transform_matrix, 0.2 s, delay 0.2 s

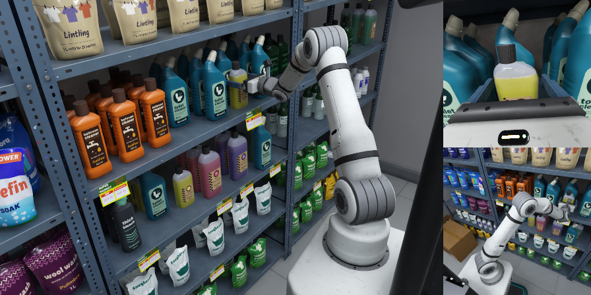R 691 -417 469, 99 -14 0, -14 -99 0, 104. Base. Camera -80 721 921, 54 -69 -49, -81 -58 -6
matrix: 0.004 -0.142 0.990 0.691 -0.003 -0.990 -0.142 -0.417 1.000 -0.003 -0.004 0.469; gripper: 0.104
base: 0.000 0.000 0.000

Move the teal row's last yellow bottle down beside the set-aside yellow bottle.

matrix: 0.003 -0.142 0.990 0.697 -0.002 -0.990 -0.142 -0.417 1.000 -0.002 -0.004 0.469
